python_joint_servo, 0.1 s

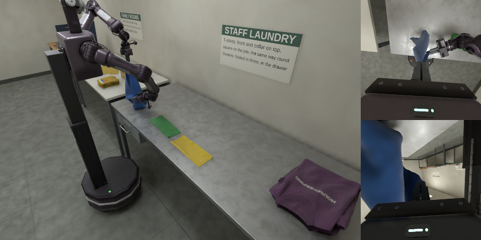R joints 59 31 -111 72 -30 61 17, 336 -8 943, -52 82 -24, -85 -53 0, 2. L joints 136 20 -118 120 -59 32 10, 379 50 1214, -1 0 -100, 4 -100 0, 2. Torso joints 901. Base. Camera -225 -1499 1693, 48 69 -54, 81 -59 -4
right.servo_j([1.038, 0.540, -1.946, 1.261, -0.517, 1.058, 0.299])
right.gripper.move(0.002)
left.servo_j([2.369, 0.353, -2.061, 2.094, -1.035, 0.564, 0.179])
left.gripper.move(0.002)
torso.move(0.901)
base.move(0.000, 0.000, 0.000)

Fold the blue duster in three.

right.servo_j([1.066, 0.656, -1.915, 1.399, -0.533, 0.949, 0.323])
right.gripper.move(0.004)
left.servo_j([2.356, 0.396, -2.064, 2.095, -1.051, 0.595, 0.235])
left.gripper.move(0.004)
